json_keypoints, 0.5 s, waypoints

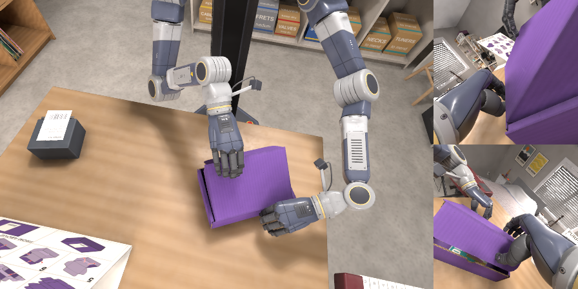R 514 -42 912, 29 6 -95, 93 20 30, 56, tips 15 11 124, 21 82 126, 4 82 125, -12 80 122, -27 82 109. L 629 56 806, -1 -49 -87, -24 85 -47, 2, tips 12 -33 123, 21 -50 125, 4 -50 126, -13 -51 122, -28 -53 109. Base. Camera 786 -120 1475, -50 6 -86, 3 100 5
{"right": {"points": [478.8, -50.0, 1026.6, 478.2, -50.1, 900.7, 549.5, -34.5, 923.5], "thumb": [14.6, 10.6, 124.5], "index": [20.9, 82.3, 125.6], "middle": [4.1, 81.9, 125.3], "ring": [-12.2, 79.9, 121.8], "little": [-27.3, 81.8, 109.4]}, "left": {"points": [629.5, 114.2, 911.1, 626.0, 65.2, 801.1, 631.2, 46.8, 811.3], "thumb": [12.2, -33.3, 122.8], "index": [20.7, -49.8, 125.4], "middle": [4.2, -50.2, 125.5], "ring": [-12.6, -51.0, 121.9], "little": [-27.6, -53.1, 109.0]}, "base": [0.0, 0.0, 0.000]}

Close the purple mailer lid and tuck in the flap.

{"right": {"points": [480.8, -50.1, 1033.3, 495.0, -46.7, 911.4, 543.0, -36.2, 928.4], "thumb": [15.8, 20.9, 123.5], "index": [20.8, 75.4, 124.6], "middle": [4.1, 75.0, 124.3], "ring": [-12.2, 72.7, 121.8], "little": [-27.2, 74.7, 109.3]}, "left": {"points": [629.0, 114.2, 910.7, 625.6, 64.4, 801.1, 630.5, 47.5, 810.5], "thumb": [18.1, -62.1, 110.3], "index": [19.7, -33.3, 117.1], "middle": [5.1, -42.1, 120.9], "little": [-27.4, -53.3, 109.0]}, "base": [0.1, 0.0, 0.000]}
